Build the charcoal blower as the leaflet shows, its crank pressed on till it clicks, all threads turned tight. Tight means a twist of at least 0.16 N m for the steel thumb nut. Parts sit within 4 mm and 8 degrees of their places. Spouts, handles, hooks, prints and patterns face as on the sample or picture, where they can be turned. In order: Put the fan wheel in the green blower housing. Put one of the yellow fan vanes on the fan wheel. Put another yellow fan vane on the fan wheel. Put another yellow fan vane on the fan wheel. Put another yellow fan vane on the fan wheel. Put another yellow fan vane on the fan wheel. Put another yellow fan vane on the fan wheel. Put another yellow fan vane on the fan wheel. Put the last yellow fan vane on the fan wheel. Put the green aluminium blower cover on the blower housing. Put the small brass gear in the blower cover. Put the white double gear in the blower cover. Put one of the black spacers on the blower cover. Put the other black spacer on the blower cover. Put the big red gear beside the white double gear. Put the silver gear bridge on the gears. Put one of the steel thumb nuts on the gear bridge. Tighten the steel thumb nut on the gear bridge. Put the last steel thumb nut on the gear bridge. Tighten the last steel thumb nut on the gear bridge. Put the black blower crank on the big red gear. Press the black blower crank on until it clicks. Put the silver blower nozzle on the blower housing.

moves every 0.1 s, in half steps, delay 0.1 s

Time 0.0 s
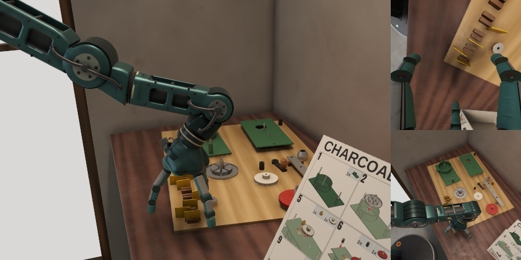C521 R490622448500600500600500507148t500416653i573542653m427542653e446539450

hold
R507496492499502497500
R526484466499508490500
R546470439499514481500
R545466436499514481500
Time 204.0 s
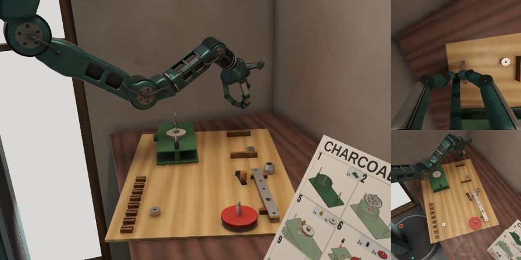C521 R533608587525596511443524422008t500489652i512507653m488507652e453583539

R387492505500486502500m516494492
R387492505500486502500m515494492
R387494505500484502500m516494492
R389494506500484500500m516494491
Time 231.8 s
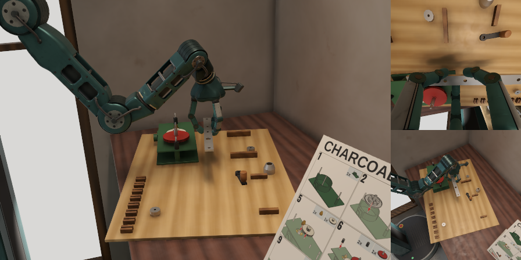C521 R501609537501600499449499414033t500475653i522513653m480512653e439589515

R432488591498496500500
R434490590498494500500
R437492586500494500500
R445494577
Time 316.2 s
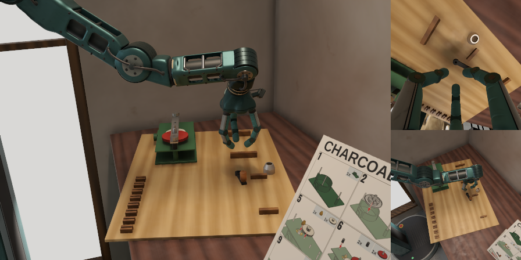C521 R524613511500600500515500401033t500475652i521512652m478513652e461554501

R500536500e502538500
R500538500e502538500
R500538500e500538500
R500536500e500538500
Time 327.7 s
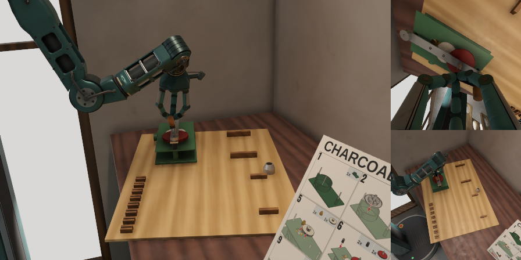C521 R477603550486598514499514401006t500492648i510506650m487507652e423573514

R500510500500500498500
R500514500502500498500
R500516500502500498500
R500516500
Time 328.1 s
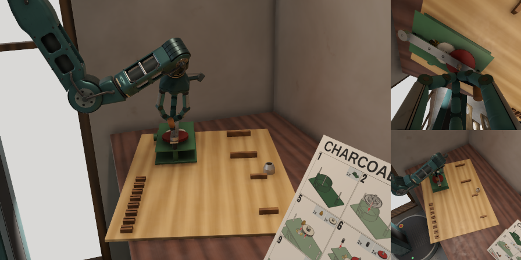C521 R477605550487598515499515401006t500492648i510506650m487507652e422573514

R500516500
R500514500500500498500
R500510500
R500508500
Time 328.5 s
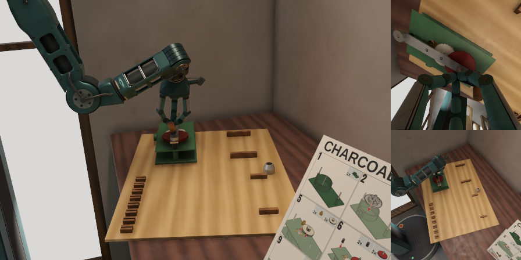C521 R477608550488598516499516401006t500492648i510506650m487507652e421573514

hold
hold
R500506500
R500502500
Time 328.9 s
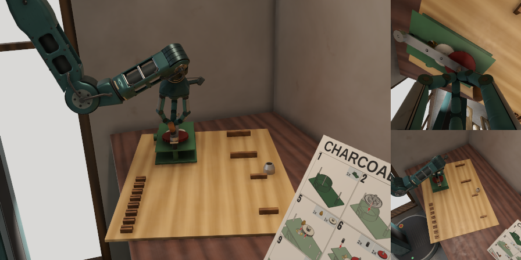C521 R477608550489598516499516401006t500492648i510506650m487507652e421573514

R500494500
R500484500
R500478500
R500478500
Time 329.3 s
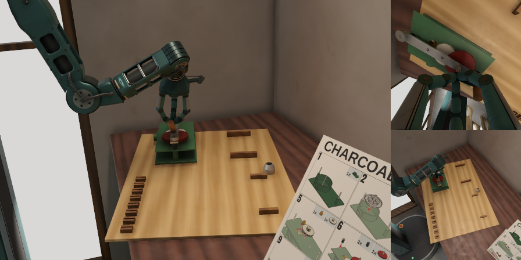C521 R477606550488598515499515401006t500492648i510506650m487507652e422573514

R500484500
R500488500
hold
hold
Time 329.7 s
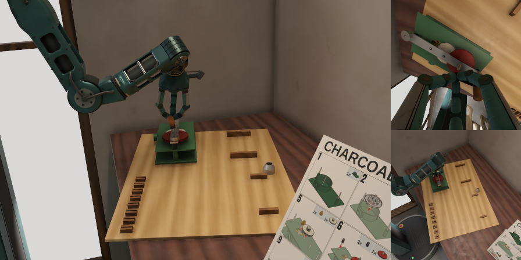C521 R477603550488598515499515401006t500492648i510506650m487507652e422573514

hold
R500502500
R500506500
R500510500502500498500
R500514500505502497500
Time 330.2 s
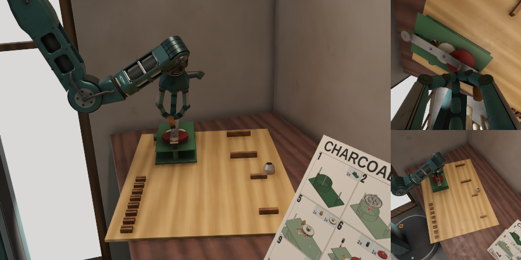C521 R477604550488598516499516401006t500492648i510506650m487507652e422573514

R500516500505502495500
R500516500
R502516498503500496500
R502514500
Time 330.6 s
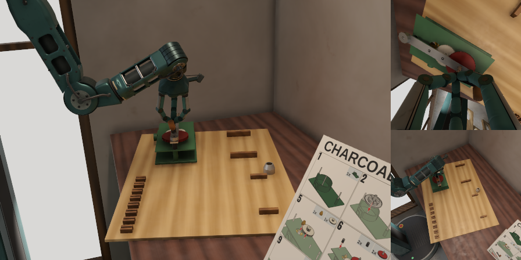C521 R477607550491598518499518402006t500492648i510506650m487507652e419574513

R500510500
R498508500
hold
hold
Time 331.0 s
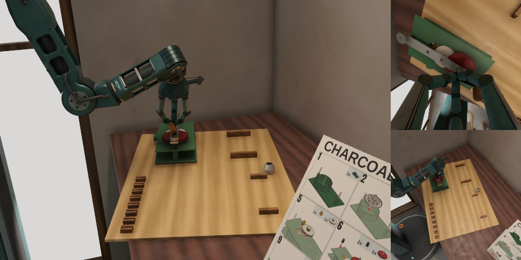C521 R477608550493598519499519402006t500492648i510506650m487507652e419574513

R500504500
R500500500
R500492500
R500484500
